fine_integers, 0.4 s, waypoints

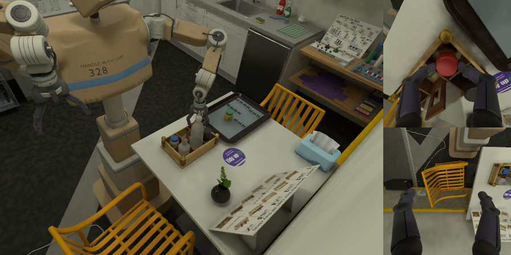R 337 -278 1406, 0 0 -100, 0 100 0, 126, tips 0 -74 146, 0 74 147. L 337 309 1032, 0 0 -100, 69 73 0, 39, tips 0 28 145, 0 -28 146. Base. Camera 976 -337 1947, -50 48 -72, 64 77 6
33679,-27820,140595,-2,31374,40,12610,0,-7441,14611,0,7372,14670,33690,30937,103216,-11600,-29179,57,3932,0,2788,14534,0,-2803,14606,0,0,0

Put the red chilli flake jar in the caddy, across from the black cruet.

33694,-27886,140578,2,31425,-29,12610,0,-7436,14613,0,7360,14675,33689,30910,102596,-11608,-29201,50,2552,0,2893,14534,0,-2696,14602,-1,-52,4
